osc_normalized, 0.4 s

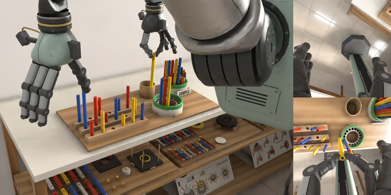R 471 -250 255, -2 -6 -100, -40 -92 6, 6, tips 0 -13 144, 23 79 144, 0 11 146, -23 80 145. L 388 290 324, 0 0 -100, 0 -100 0, 126, tips 0 76 145, 23 -74 147, 0 -74 147, -23 -74 147. Base. Camera -40 701 633, 43 -78 -46, -86 -51 5

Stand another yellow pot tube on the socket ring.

[-0.095, -0.121, -0.283, -0.012, 0.008, -0.010, 1.00, 0.000, 0.000, 0.000, 0.000, 0.000, 0.000, 0.000, 0.000, 0.000, 0.000, 0.000, 0.000, 0.003, 0.001, -0.001, 0.000, 0.000, 0.000, -1.00, 0.000, 0.000, 0.000, 0.000, 0.000, 0.000, 0.000, 0.000, 0.000, 0.000, 0.000, 0.000, 0.000, 0.000, 0.000]
